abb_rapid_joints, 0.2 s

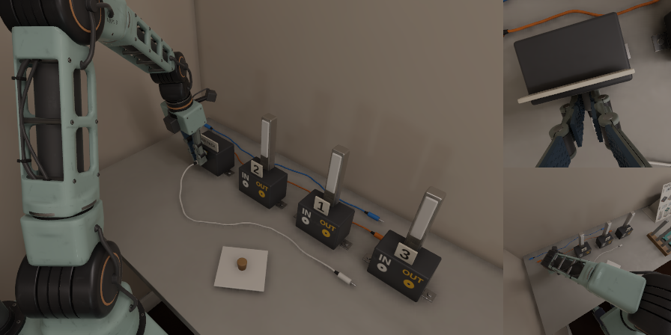R joints -40 22 -10 108 -4 40 37, 476 241 56, 21 -1 -98, -4 -100 0, 10. Torso joints 231. Camera -37 -382 643, 60 51 -62, 65 -76 1
MoveAbsJ [-40.4,22.0,-10.1,107.9,-4.3,40.3,36.8], vmax, fine, tool0;
g_MoveTo 10.5;
Set_torso [230.6];

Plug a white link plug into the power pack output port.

MoveAbsJ [-40.5,21.9,-10.1,108.0,-4.3,40.3,36.9], vmax, fine, tool0;
g_MoveTo 27.7;
